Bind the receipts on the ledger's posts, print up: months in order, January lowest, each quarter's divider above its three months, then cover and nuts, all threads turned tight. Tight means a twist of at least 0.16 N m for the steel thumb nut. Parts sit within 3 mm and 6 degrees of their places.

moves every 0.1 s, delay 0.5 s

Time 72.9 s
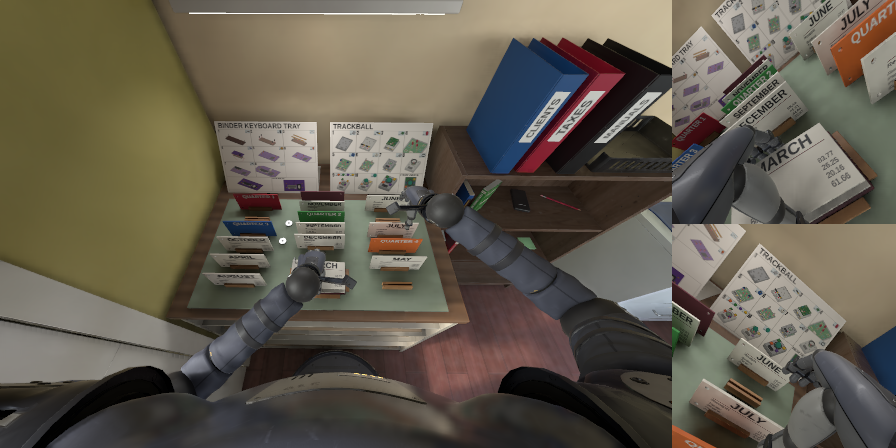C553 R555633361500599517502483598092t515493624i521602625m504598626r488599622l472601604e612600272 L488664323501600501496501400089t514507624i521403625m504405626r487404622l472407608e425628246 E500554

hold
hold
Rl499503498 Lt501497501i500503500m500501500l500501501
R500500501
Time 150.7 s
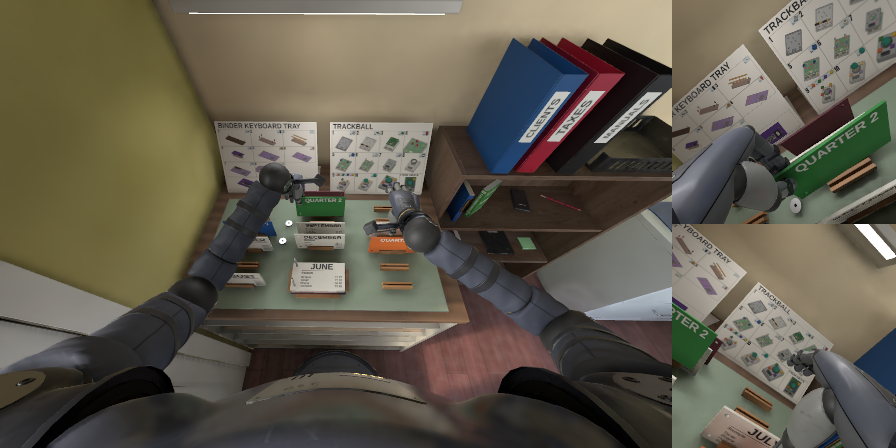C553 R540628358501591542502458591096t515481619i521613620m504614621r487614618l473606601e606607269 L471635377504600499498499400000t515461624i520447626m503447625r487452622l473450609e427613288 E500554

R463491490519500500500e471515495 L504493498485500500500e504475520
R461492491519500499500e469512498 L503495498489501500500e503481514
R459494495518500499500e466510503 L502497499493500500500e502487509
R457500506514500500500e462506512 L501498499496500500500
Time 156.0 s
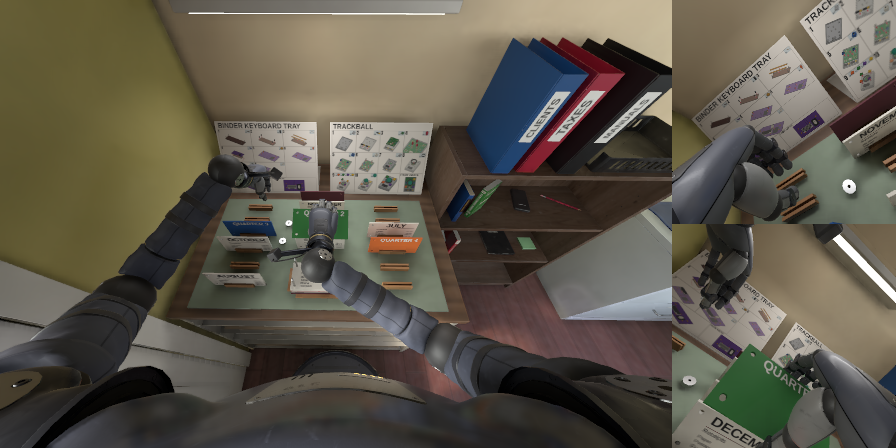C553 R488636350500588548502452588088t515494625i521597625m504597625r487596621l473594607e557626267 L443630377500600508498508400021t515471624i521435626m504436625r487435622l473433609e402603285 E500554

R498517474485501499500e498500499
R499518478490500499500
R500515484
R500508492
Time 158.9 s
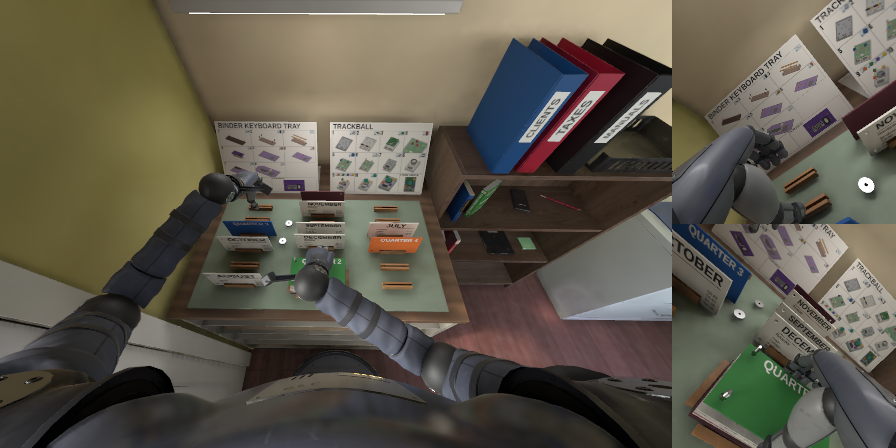C553 R486659323503600503501497600088t515494625i521597625m504597625r487596621l473594607e554628258 L438633377500599517498517402065t515494625i521411626m504416626r487413622l472412609e397605276 E500554

hold
hold
R500501500t500502500i500499500r500499500
R500500500t500501500i500499500r500499500
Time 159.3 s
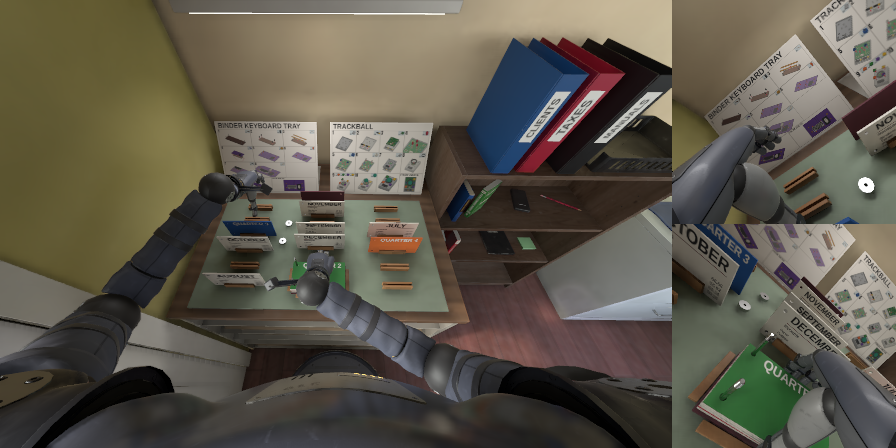C553 R486664323503600503501497600088t515494625i521597625m504597625r487596621l473594607e555628258 L438633377500599517498517402096t515518620i521388620m504389623r488389619l473392600e397605276 E500554

R500493500t500499500i500501500m500501500r500501500l500501500
R500483500t500498500i500503500m500503500r500503500l501500500
R500468500t500497499i500504500m500504500r500504500l500502499
R502457501t500496499i500506500m500507500r500507500l500506497
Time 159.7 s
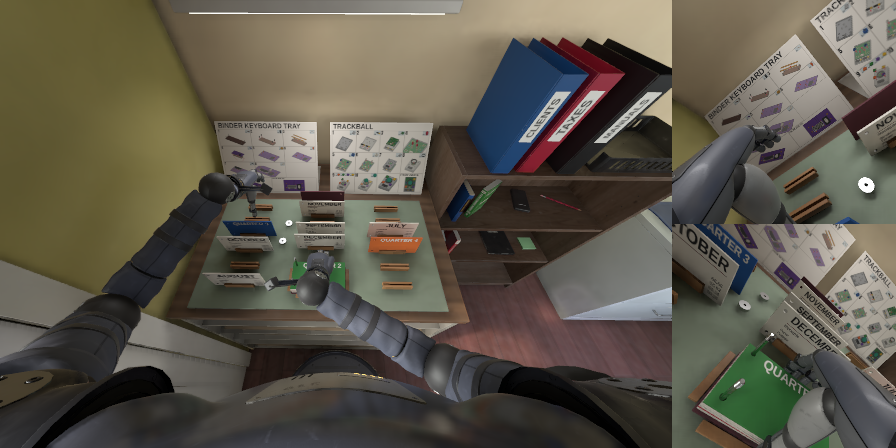C553 R486664323503600503501497600088t515494625i521597625m504597625r487596621l473594607e555628258 L438633377500599517498517402096t515519619i521387620m504387622r488387618l472389598e397605276 E500554

R509456505t500488494i500513495m500513496r500515496l499516491
R520464510t500491495e508496515
R533480517
R544494523l500504497
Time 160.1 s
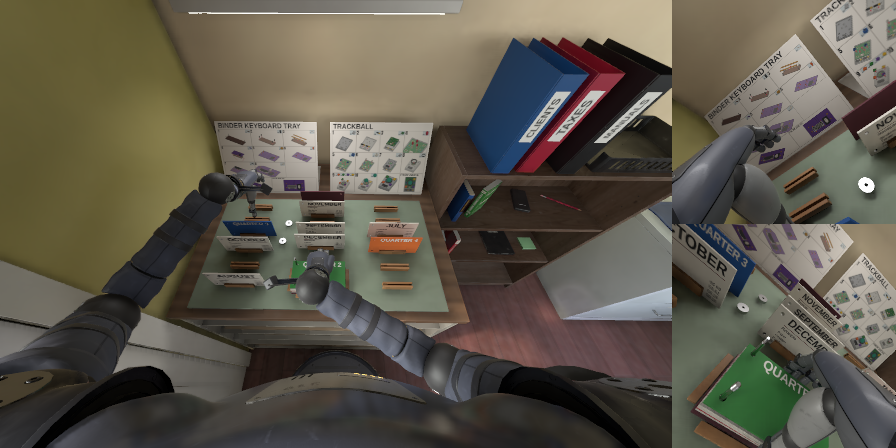C553 R486661323503600503501497600091t515492624i521598625m504598626r487598621l473594607e555628258 L438633377500599517498517401096t515519619i521387620m504387622r488387618l472389598e397605276 E500554

R548500524
R547501524
R545501523
R541500521t500499500e532492503
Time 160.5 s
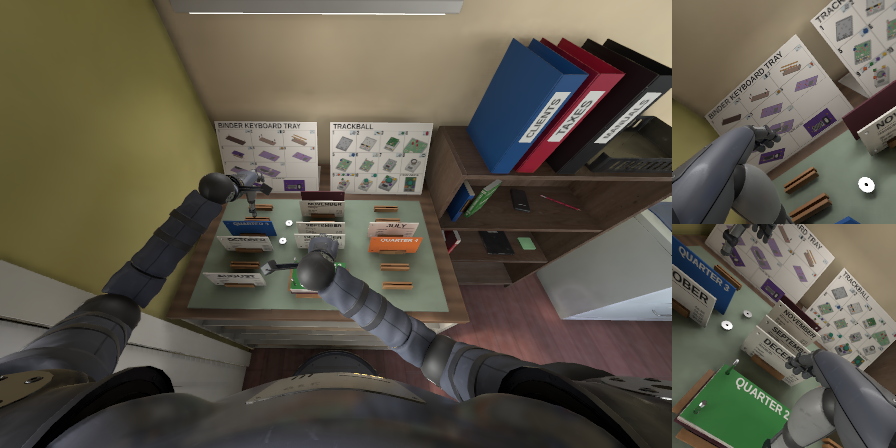C553 R490643325503600503500497600096t515481620i521610622m504611623r487611619l472607600e555627263 L438633377500599517498517402096t515519619i521387620m504387622r488387618l472389598e397605276 E500554

R531500516
R521501511l500499501
R510501505
hold
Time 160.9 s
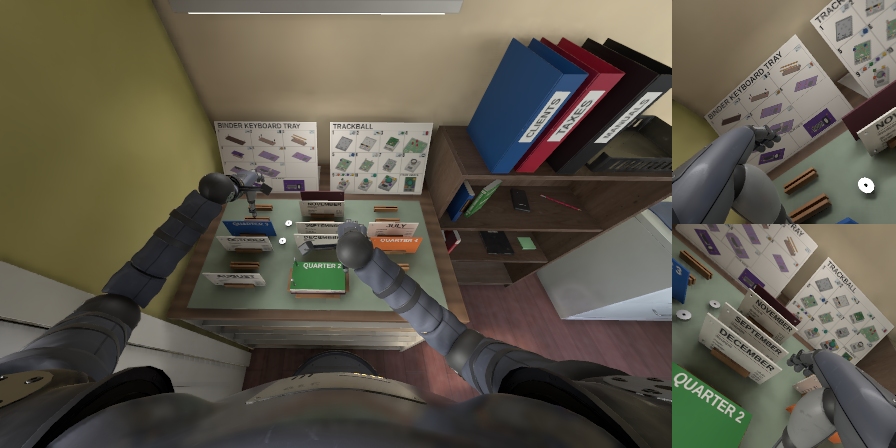C553 R510642335503600503500497600096t515482619i521613620m504613622r487614617l472611597e569626264 L438633377500599517498517402096t515519619i521387620m504387622r488387618l472389598e397605276 E500554

hold
hold
R506500503500500501500t500504503i500495503m500496503r500497502l500492505
R515500507500500502500t500512505i500488505m500488504r500489504l500487508
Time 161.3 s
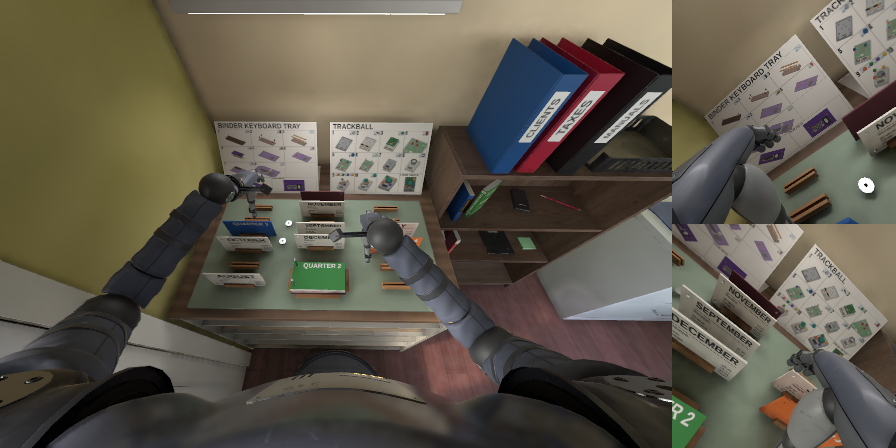C553 R524642342503600503500497600096t515481619i521613620m504613622r487614617l472611597e579623265 L438633377500599517498517401096t515519619i521387620m504387622r488387618l472389598e397605276 E500554

R528499513499500503500t500513504i500487504m500488503r500488504
R538499518499500505500t500513502i500489502m500488501r500490502
R544499522499500506500t500506501i500490501m500488500r500489501l500493503
R546499523499501507500t500501500i500486500m500488500r500488500l500490504
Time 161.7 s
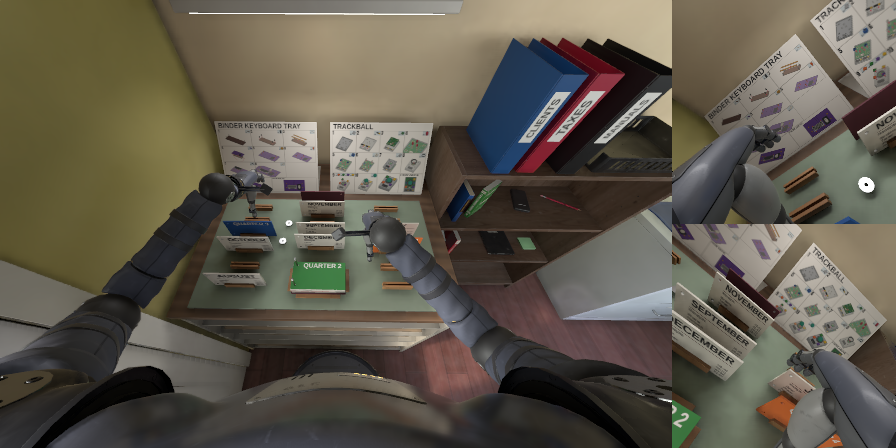C553 R525642343503600503501497600096t515481619i521613620m504613622r487614617l472611598e580623265 L438633377500599517498517401096t515519619i521387620m504387622r488387618l472389598e397605276 E500554

R547498523500501507500i500487500m500488500r500488500l500491503
R546499522500501506500t499500500i500488500m500488500r500489500l500489501
R544503522500500506500t500508500i500487500m500488500r500488500l500488500
R539509520499500505500t500513500i500488500m500488500r500488500l500489500
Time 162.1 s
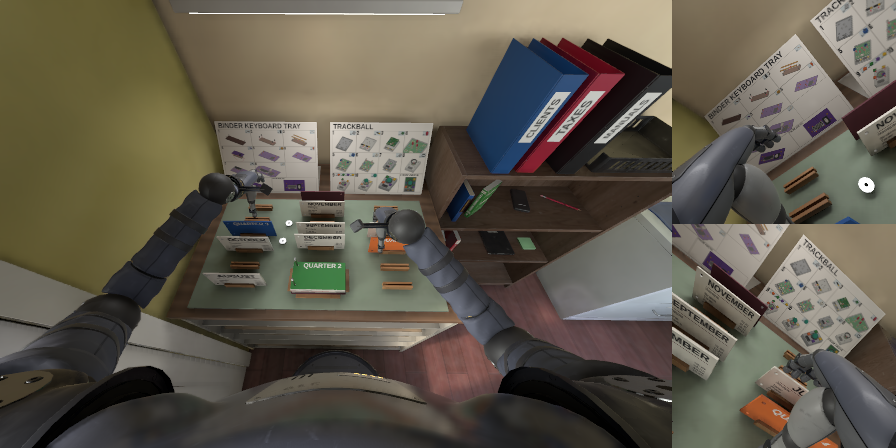C553 R536642348498600502500498600090t515494624i521599625m504600625r487602622l472598606e587620265 L438633377500599517498517402096t515519619i521387620m504387622r488387618l472389598e397605276 E500554

R525520512500501503500t500512500i500488500m500488500r500488500l500489500
R511529505t500512500i500489500m500488500r500488500l500489500
R502527500500500500500t500512500i500495500m500495500r500489500l500496500
R499519500t500512500i500496500m500495500r500495500l500496500
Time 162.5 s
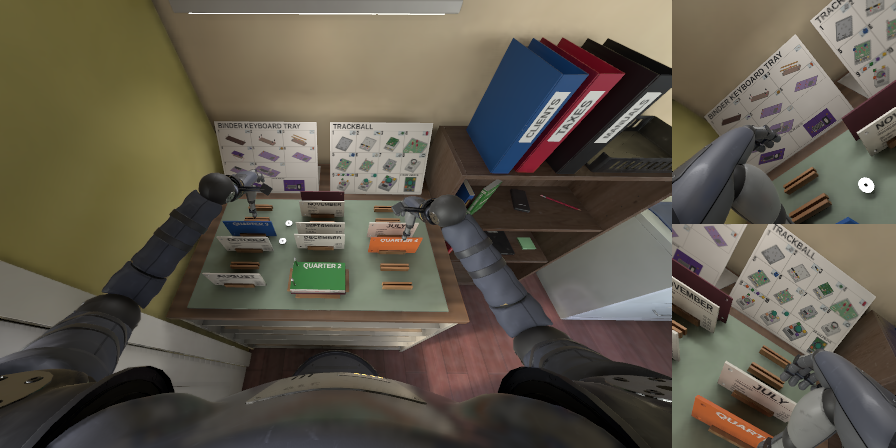C553 R556642358488599501502499600073t515496624i521584625m504585625r487587622l473586610e598615264 L438633377500599517498517402096t515519619i521387620m504387622r488387618l472389598e397605276 E500554

R499510499t500512500r500497500
R500503499t500512500
Rt500503499i500497499m500498499
R500500500t500502500i500499500m499500500
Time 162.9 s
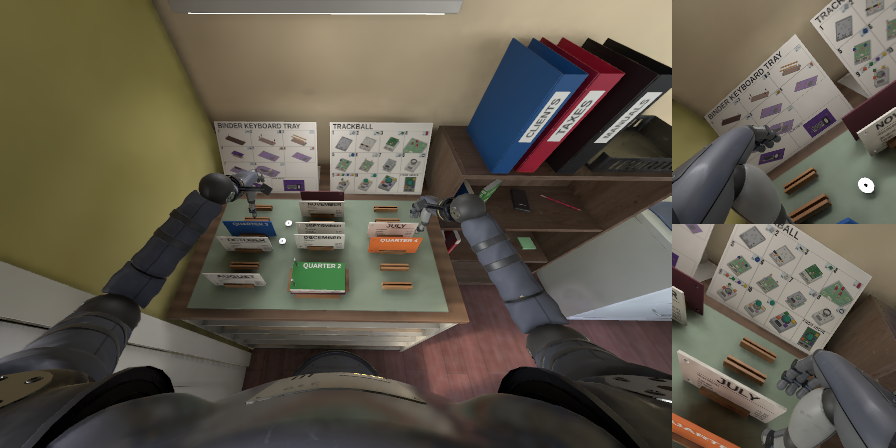C553 R567650364483598500502500600044t515510624i521568625m504569625r487572622l473571609e601613263 L437633377500599517498517401096t515519619i521387620m504387622r488387618l472389598e397605276 E500554

Rt500502500i500499500m500499500r500495500l500495500
Rt500502500i500498500m500498500r500496500l500496500
Rt500505500i500495500m500495500r500494500l500494500
Rt500505500r500494500l500494500
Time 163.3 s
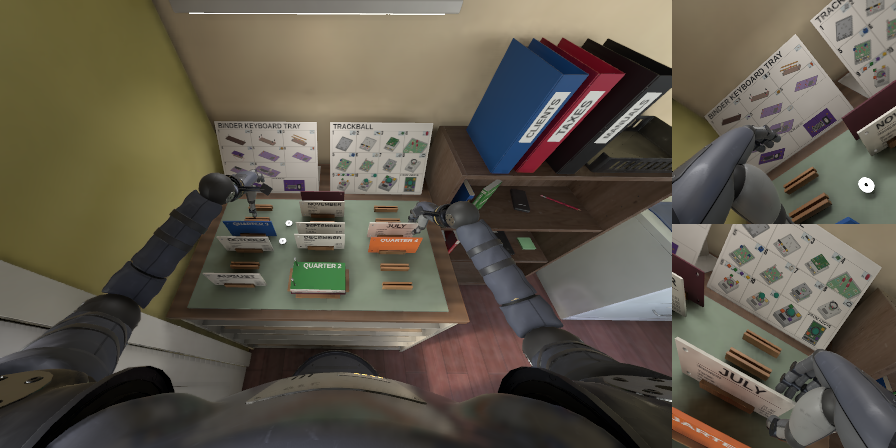C553 R567655364483599500502500600025t515524624i521565625m504565625r487566622l473567609e600614263 L438633377500599517498517401096t515519619i521387620m504387622r488387618l472389598e397605276 E500554

Ri500496500m500495500r500494500l500494500
Rt500504500i500495500m500495500r500494500l500494500
Rt500504500i500495500m500495500r500494500l500495500
Rt500504500i500495500m500495500
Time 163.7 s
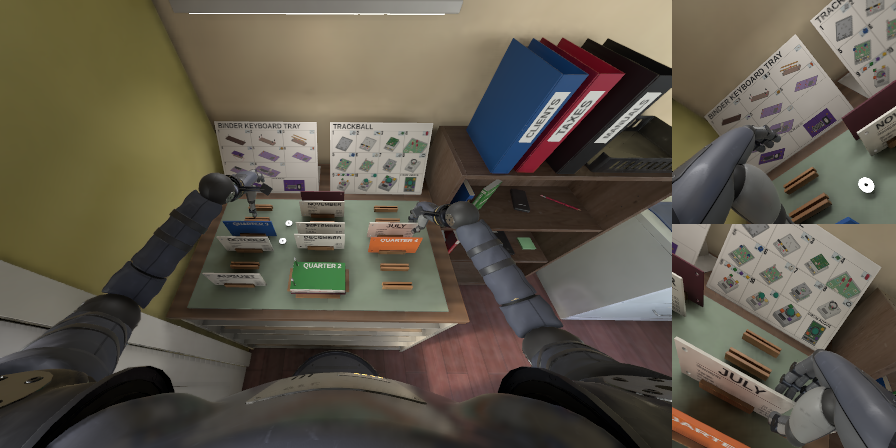C553 R567655364483599500502500600020t515528624i521563625m504563625r487562622l473564609e600614263 L438633377500599517498517402096t515519619i521387620m504387622r488387618l472389598e397605276 E500554

Rt500505500i500495500m500495500
Rt500505500
Rt500503499i500498499m500500499r500497500l500496500
Rt501508497i500496498m500499499
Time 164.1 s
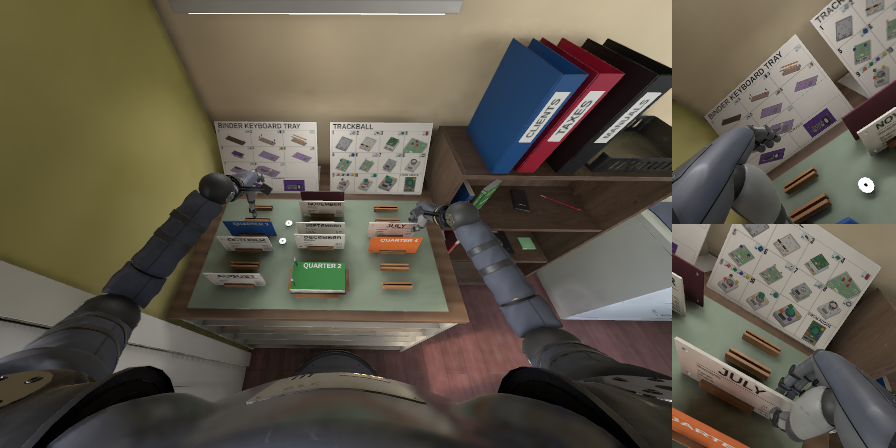C553 R567655364483599500502500600010t515533624i521557625m504557625r487555622l473557610e600614263 L438633377500599517498517402096t515519619i521387620m504387622r488387618l472389598e397605276 E500554

Rt501514495i499494497m501497498
Ri499493497
R500498500t501513496i499491497m500495498r500499500l500499500
R500492500
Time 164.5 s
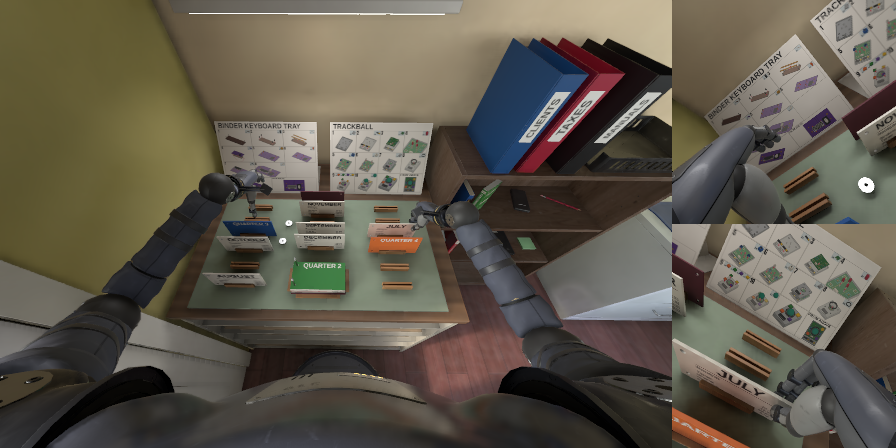C553 R567655364483599500502500600001t515536625i521552626m504553626r487551622l473553609e600614263 L438633377500599517498517402096t515519619i521387620m504387622r488387618l472389598e397605276 E500554

R500483500 L501500499
R500470500m501495498 L508499497503500500500
R500458500 L517497494507500499500
R499451500 L531495490512500499500
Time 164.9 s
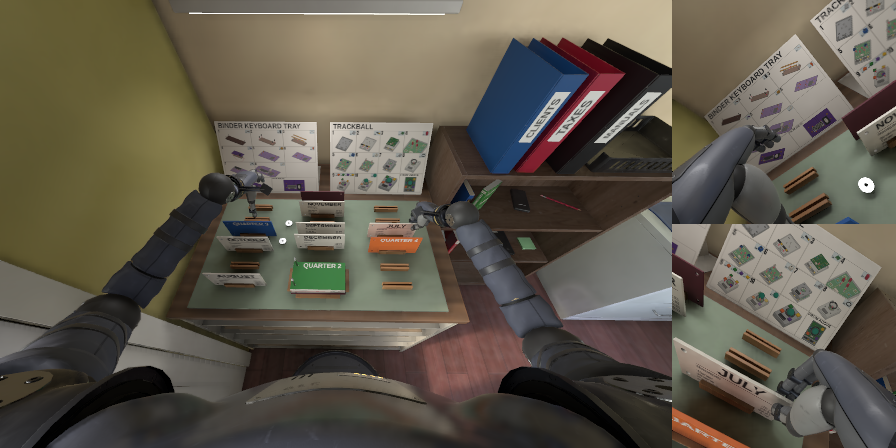C553 R567655364483599500502500600000t515538624i521553625m504553625r487548622l473550610e600614263 L438633377500599517498517401096t515519619i521387620m504387622r488387618l472389598e397605276 E500554

R494452501498500500500 L543494486516500500500
R479462505493500501500 L549494483517500500500
R463475510488500501500 L550494483518500500500
R453487513485500500500 L549494485519500500500e533524480
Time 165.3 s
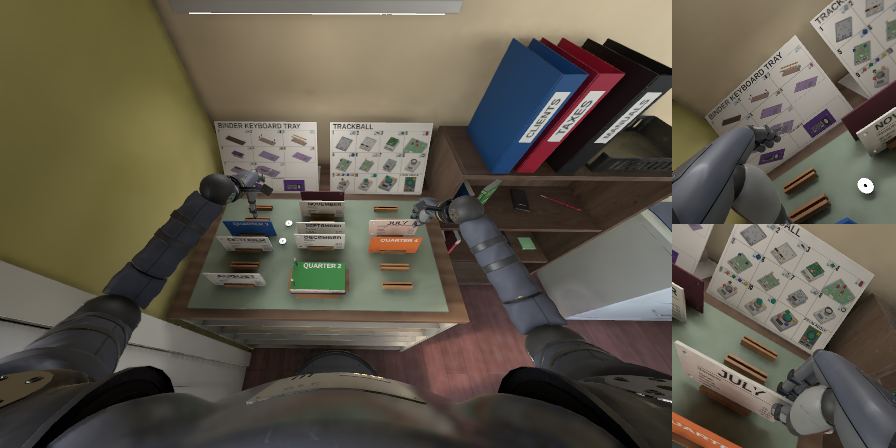C553 R567648364483599500502500600000t515538624i521552626m504552625r487547622l473549610e601613264 L439633377500598519498519402096t515519619i521387620m504386622r488387618l472389598e397606275 E500554

R450493513483500500500 L549494485519501500500
R449496512483500500500 L549494484519501500500
R450496512484500500500 L549494484519500500500e542518477
R452496512485500500500 L550495484519500500500e535511486
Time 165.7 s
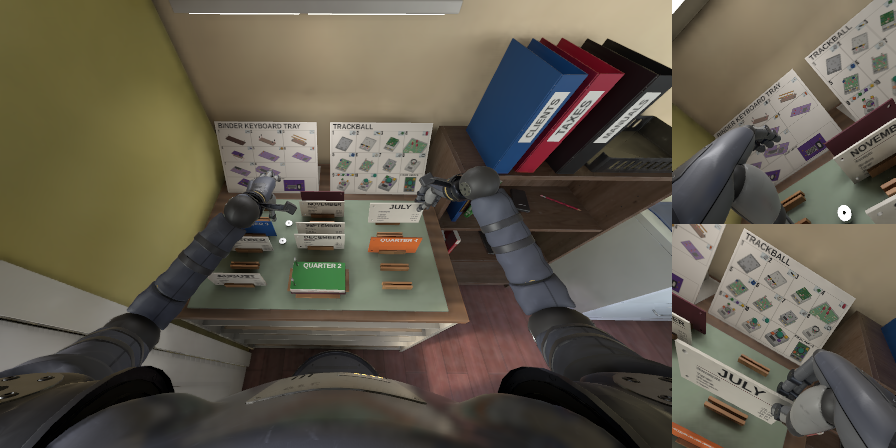C553 R563628365482598496502504600000t515538624i521552626m504552625r487547622l473549610e601608274 L456630372501592540499540408096t515519619i521387620m504386622r488387618l472389598e405615269 E500554

R455496511486499500500e464474531 L550495486519500500500e528506496
R466498508490500500500e478475523 L544500496517500500500e527503505
R479499506494500500500e490481514 L536506508514500500500e526500513
R491499503497500501500 L523509514508500500500
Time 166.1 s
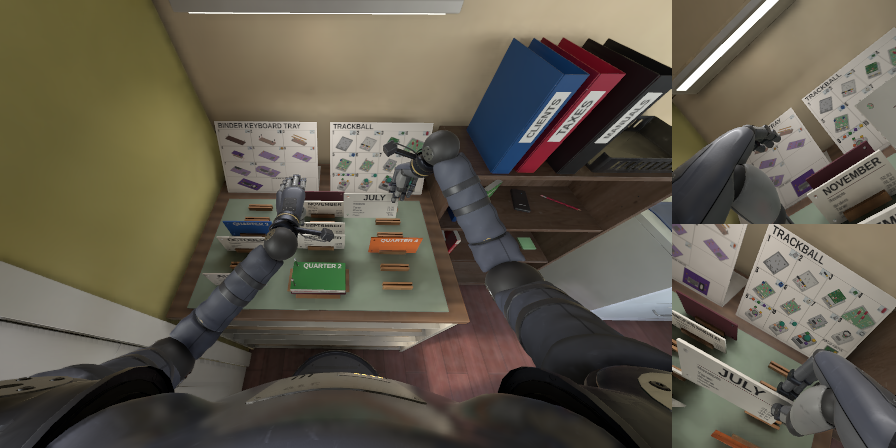C553 R542624369482594472502529596000t515538624i521552626m504552625r487547622l473549610e585603293 L478627365502577564499564423096t515519619i521387620m504386622r488387618l472389598e422625259 E500554

L509508514503500500500
L501505509
hold
hold
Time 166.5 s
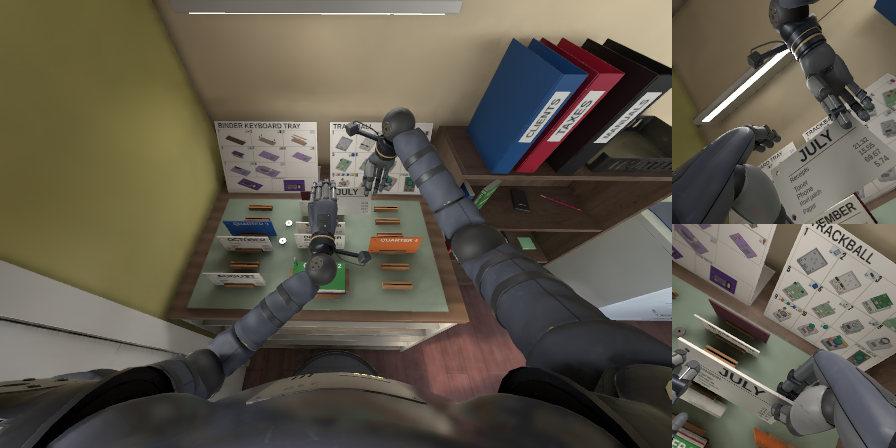C553 R523622373483587453502548588000t515538624i521552626m504552625r487547622l473549610e570592307 L499624361501556583499583444096t515519619i521387620m504386622r488387618l472389598e436628256 E500554

hold
L499501505500502498500t500496502i500503502m500505502r500504502l500508506
L498503509499503496500t500489505i500510505m500513503r500512504l500514509
L497503509499502496500i500510505m500512503r500512503
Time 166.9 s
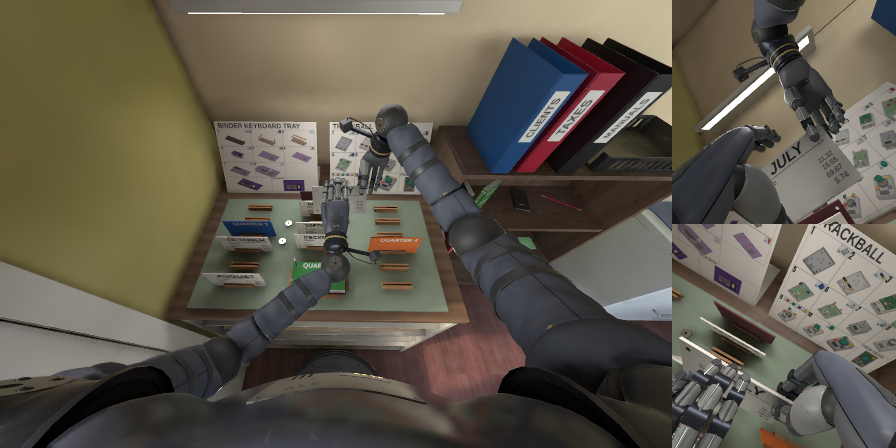C553 R520622374482585451501550586000t515538624i521552626m504552625r487547622l473549610e568590309 L505627367501550587499587450096t515519619i521387620m504386622r488387618l472389598e441628261 E500554

L498501506499501497500t500491504i500511504m500510502r500510502
Lt500494501i500508501m500507501r500506500l500501501
Lt500493500i500506500m500506500r500505500l500501501
Lt500504499i500504500m500505500r500505500l500503501
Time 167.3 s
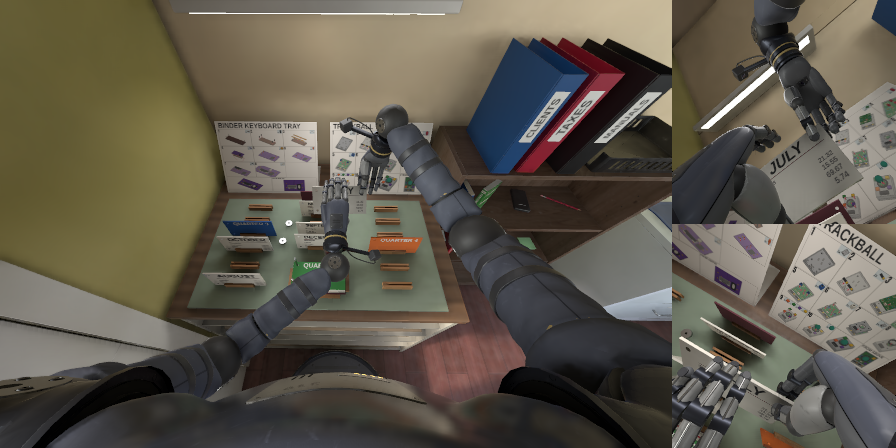C553 R521622374482585451501550587000t515538624i521552626m504552625r487547622l473549610e568590309 L505628368503550587500587450096t515519619i521388620m504387622r488387618l472391599e440627262 E500554

Lt500501500i500501500m500501500r500506500l500504502
L500500500t500495501i500501500
hold
Rt501510496i499494497m500497498 Lr500501500
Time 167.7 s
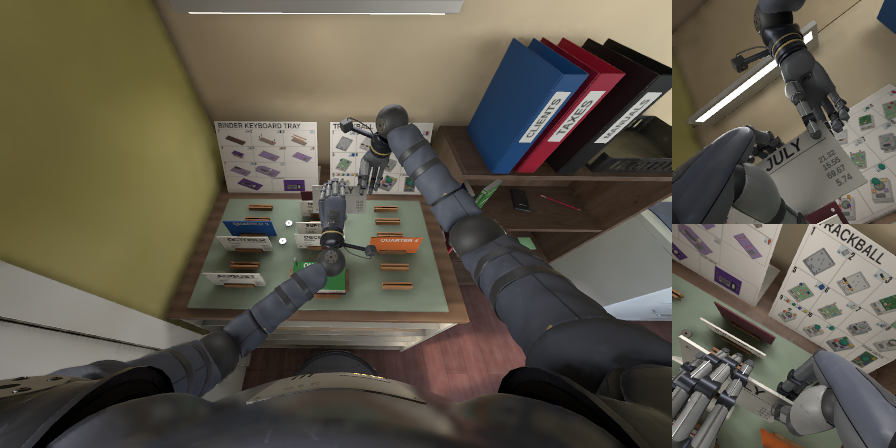C553 R521622374482585451501550587000t515538624i521552626m504552625r487547622l473549610e569590309 L504629370507551586502586449091t515507624i521401626m504401625r488401622l472403606e440627263 E500554

Rt500503499i500498499m500499499
Rt500499500i500501500m500501500r500501500l500501500e504497501
Rt500498500i500502500m500502500r500503500l500503500
Rt500497500i500503500m500503500r500504500l500504500 Lr500501500
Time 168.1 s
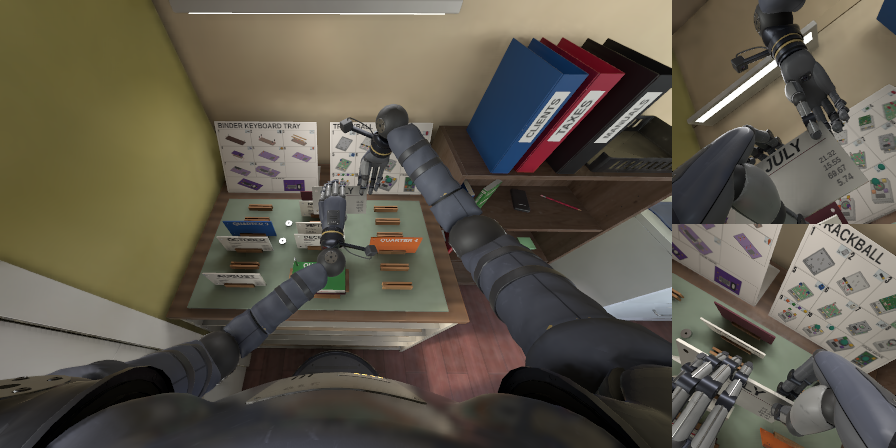C553 R521622374482585451501550587000t515538624i521552626m504552625r487547622l473549610e568590309 L504629370507551586502586449088t516508624i520404625m504405625r488406621l472406608e440627263 E500554

Rt500496500i500504500m500504500r500505500l500505500
Rt500492500i500510500m500510500r500515500l499515500 Li500501501
Rt500495500l499513500
Rl501507500 Lt499497501
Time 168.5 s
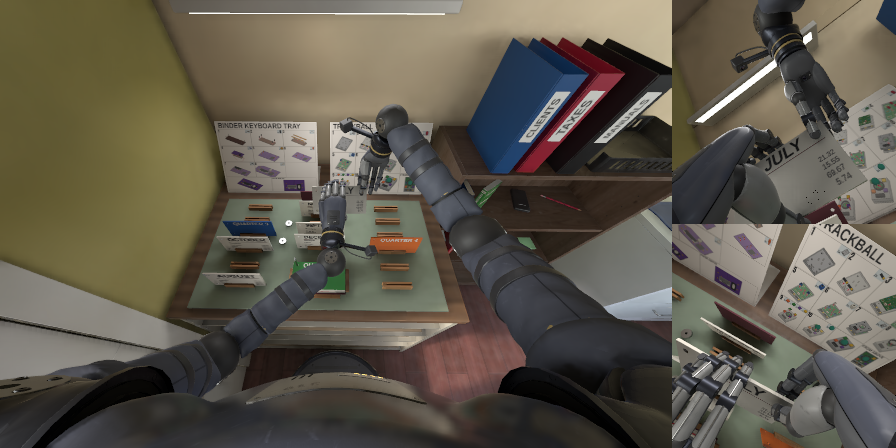C553 R521622374482585451501550587001t515537624i521553626m504553625r487547622l473549610e569589309 L504629370507551586502586449086t515506624i521404625m504405625r488405621l472407608e440627263 E500554

Rl501504500
hold
R500499500
R500498501e504495502
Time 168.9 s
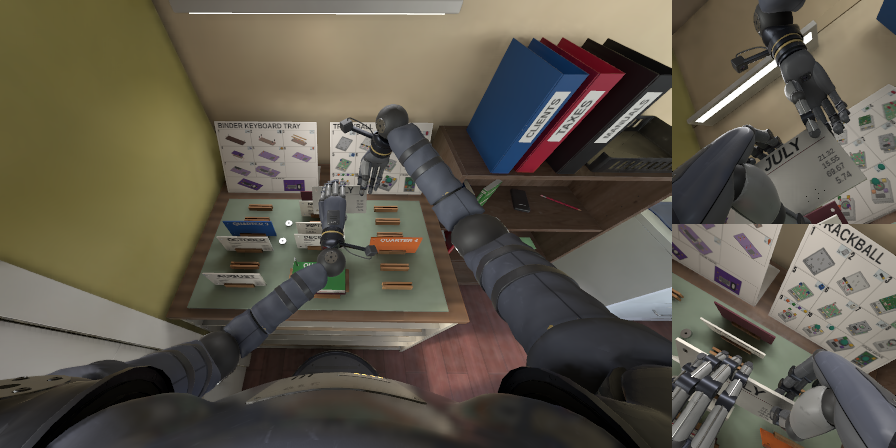C553 R521622374482585451501550586011t515532624i521558626m504558625r487555622l472557610e569589309 L504629370507551586502586449086t516505624i521403625m504405625r488405621l472407608e440627263 E500554

R501492504e507487506
R505487507501500500500e509484507 L500500499
R514486506506500498500e516492500 L498501496497500500500
R523490501511500497500e526503491 L496503492494500500500
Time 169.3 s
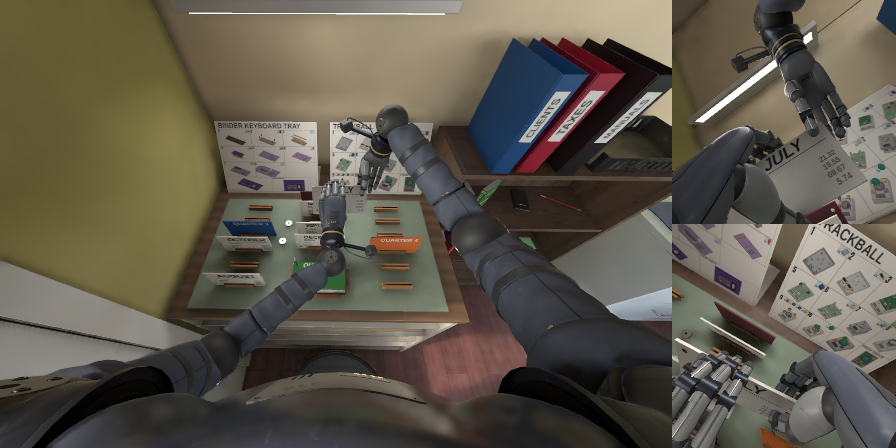C553 R521622374482585451501550586020t515529624i521564626m504564625r487565622l473566610e569589309 L504629370507551586502586449087t515506624i520403626m504405625r488405621l472407608e440627263 E500554

R528501492515500496500 L494504486489500501500
R529512484517499496500 L492505481485500501500e488502491
R528517480518499496500 L490506479483500501500e482500498
R528517481518499495500e535524463 L489508479482500502500e485499498
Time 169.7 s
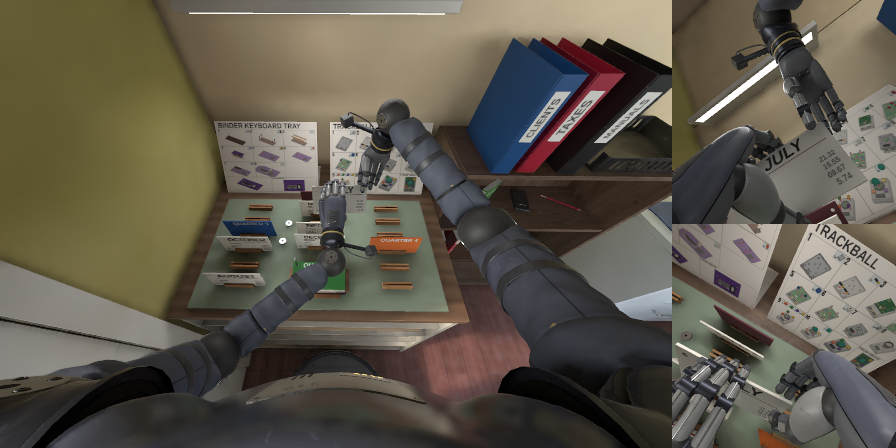C553 R521619375482586451501550587020t515529624i521564626m504565625r487565622l473567610e572585311 L504628370507551586502586449087t515506624i520403626m504405625r488405621l472407608e440627263 E500554

R528518482517499495500 L489508479481500502500e490499496
R528518482517499495500 L489508479481500501500e493500497
R528517482517500495500 L490508479482500501500e494500498
R526516483516500496500 L491508479482500502500e496499500
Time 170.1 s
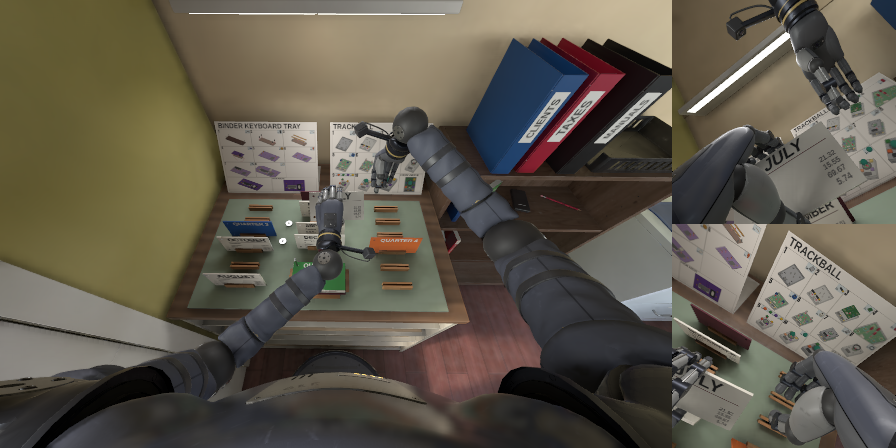C553 R533619373487595471503530595020t515529624i521564626m504565625r487565622l473567610e586590304 L502631364507564577502577436087t515506624i520403626m504405625r488405621l472407608e437628259 E500554

R519513488512499497500 L490508480481500502500
R512509492508499498500 L489508480481500501500
R505504497 L489508480481500501500
R501501499 L489510479482500501500
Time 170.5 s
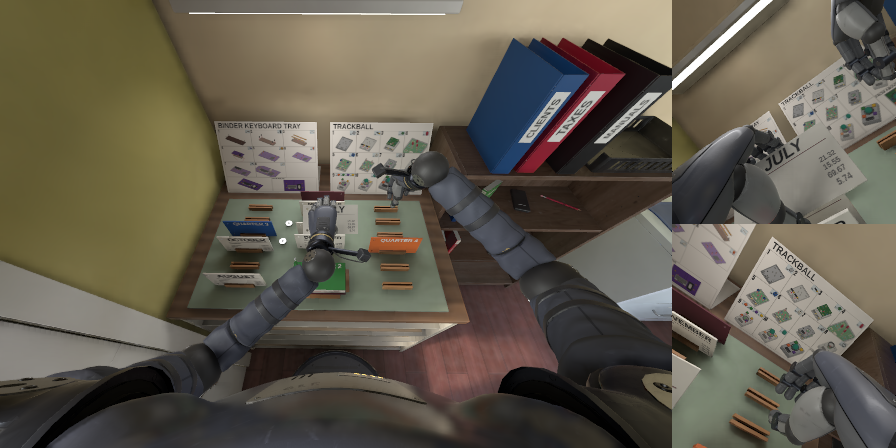C553 R546627366495600497503503600020t515529624i521564626m504565625r487565622l473567610e602598286 L497635354505583556500556417087t515506624i520403626m504405625r488405621l472407608e432627258 E500554

L490514477484500501500
L492518474486500501500
R500500500 L495517478491500501500
L498514485
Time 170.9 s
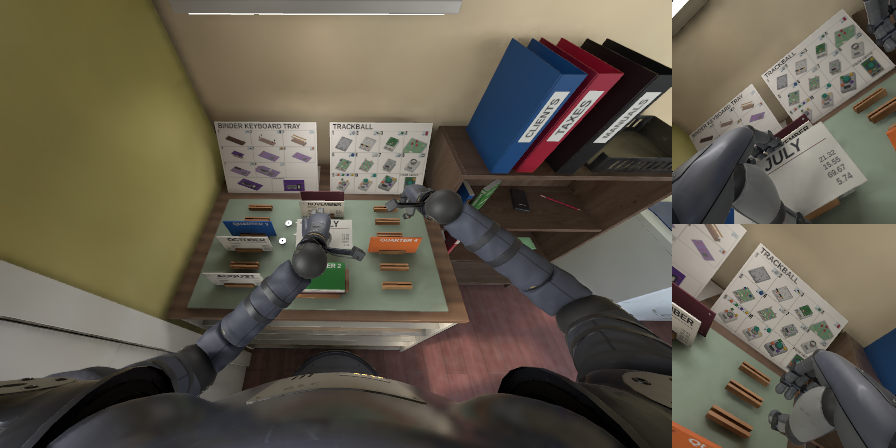C553 R554633361500599517502483599020t515529624i521564626m504565625r487565622l473567610e611600273 L492639344503595530499530405087t515506624i520403626m504405625r488405621l472407608e430627258 E500554

L500508492
hold
hold
hold
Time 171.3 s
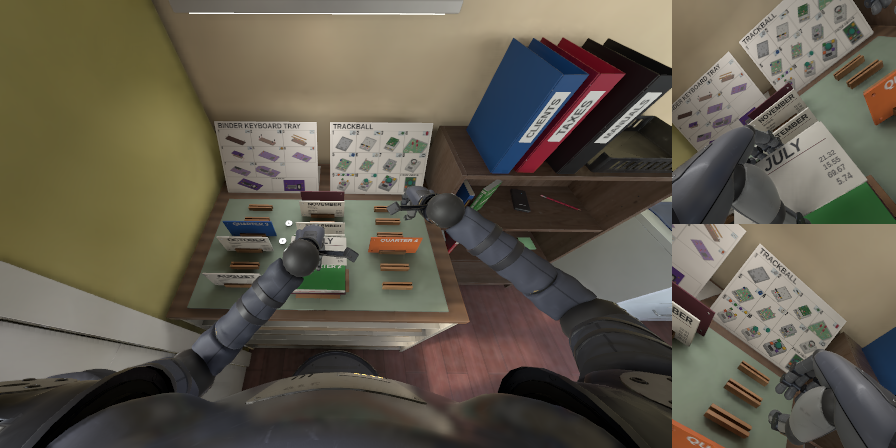C553 R555633361500599517502483598020t515529624i521564626m504565625r487565622l473567610e612600271 L488646332502600506498506400087t515506624i520403626m504405625r488405621l472407608e429628255 E500554

L500500491498500497500
L499500482497500495500e491500488
L499501485499500496500
L499503493
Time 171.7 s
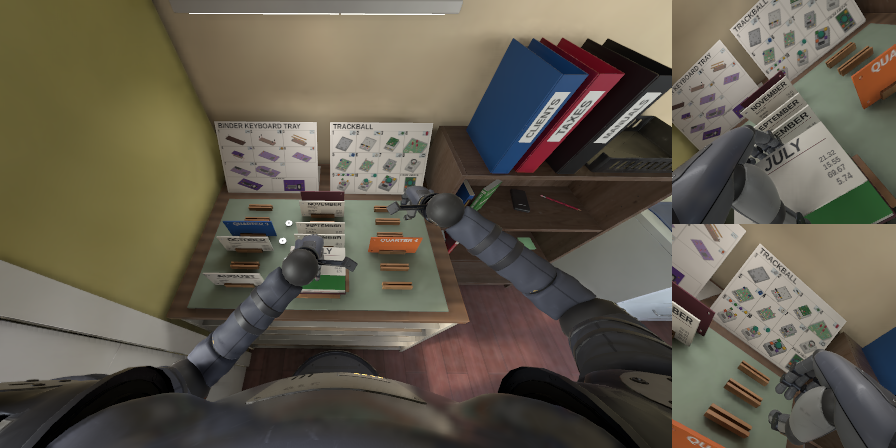C553 R555633361500599517502483599020t515529624i521564626m504565625r487565622l473567610e612600272 L488650328501600503498503400087t515506624i520403626m504405625r488405621l472407608e428628252 E500554

L500505499
L500507501499501500500
L500508500
L500507499500500500500
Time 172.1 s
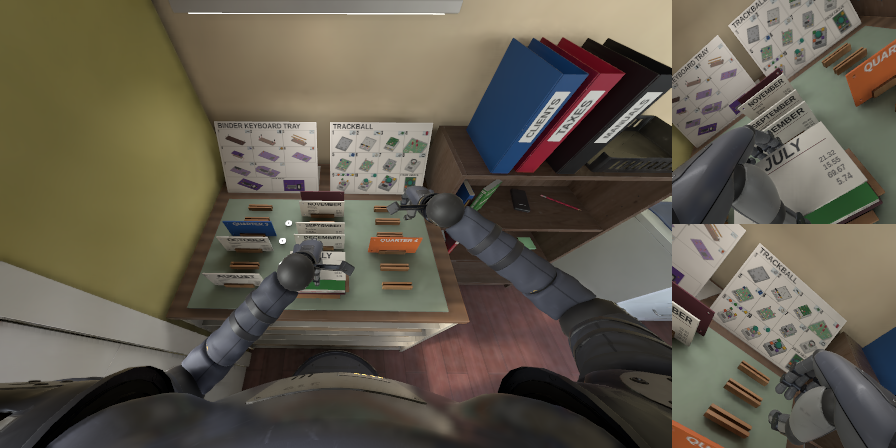C553 R555633361500599517502483599020t515529624i521564626m504565625r487565622l473567610e612600272 L487650323506600501498501400087t515506624i520403626m504405625r488405621l472407608e426628249 E500554

L500504499
L500502500
hold
hold
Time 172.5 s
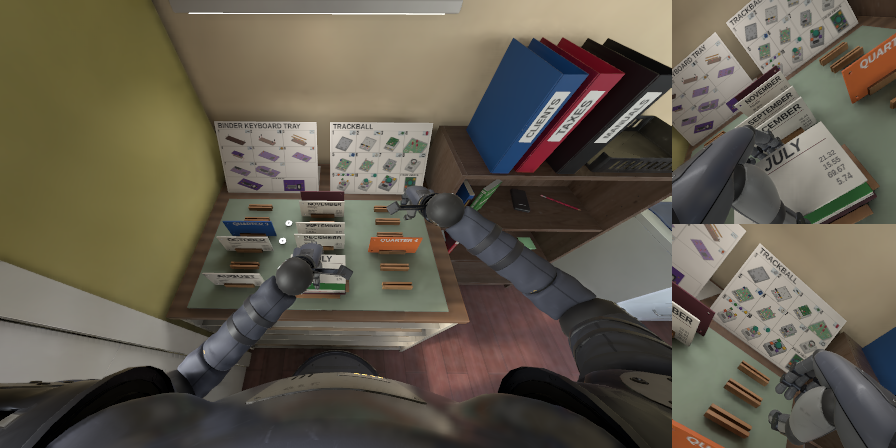C553 R555633361500599517502483599020t515529624i521564626m504565625r487565622l473567610e612600272 L487652323507600500498500400087t515506624i520403626m504405625r488405621l472407608e425628247 E500554

Rt500496500i500504500m500504500r500504500l499504500 L500501500
Rt500488500i500512500m500512500r500513500l500511500 L500503500
Rt500480500i500520500m500516500r500520500l499520500 L500511500
Rt500475500i500525500m500520501r501519501l499523497 L500518500
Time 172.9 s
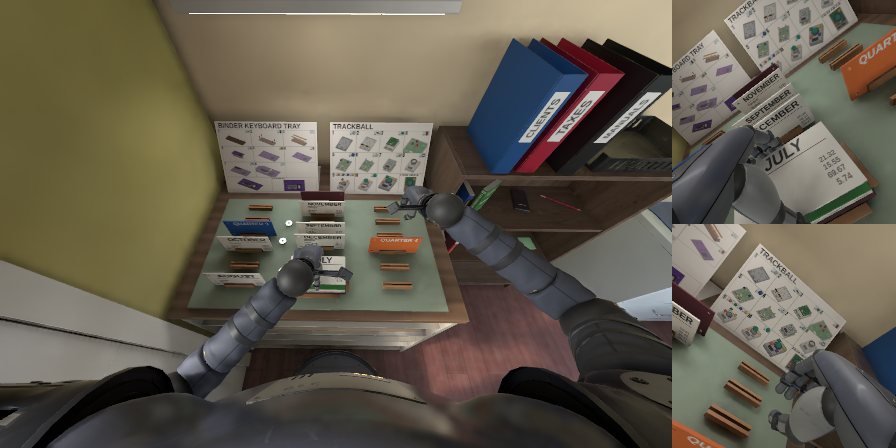C553 R555633361500599517502483599020t515529624i521564626m504565625r487565622l473567610e612600272 L488654323507600500498501400087t515506624i520403626m504405625r488405621l472407608e425628246 E500554

Rt500474500i500526500m500525501r501521500l500522494 L500520500
Rt500475497i500524496m500525499r500522498l500519491 L499519500
Rt500480494i500519494m500522496r500523495l501513493 L499512499
Rt500487495i500511495m500515495r500516496l500508495
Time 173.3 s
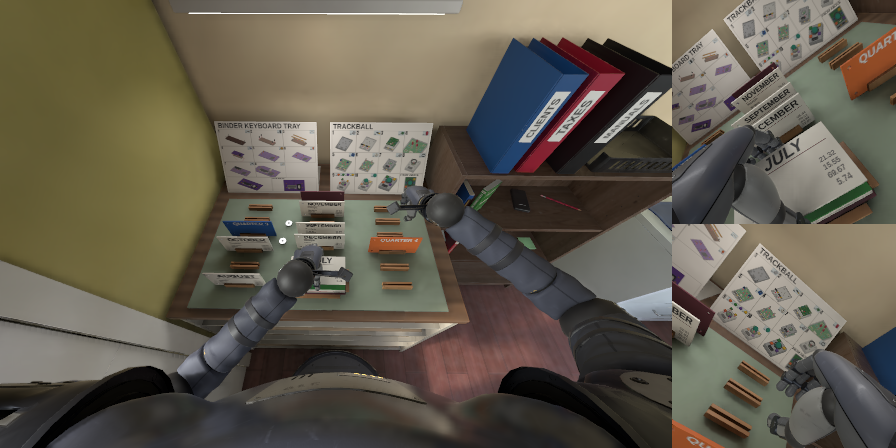C553 R555633361500599517502483599035t515522624i521572626m504572625r487573622l473575610e612600272 L488655323507600501498501400087t515506624i520403626m504405625r488405621l472407608e425628246 E500554

Ri500510495r500509497l500507496
Rt500498499
Lt500497500i500501500
L500501500t500499500r500501500
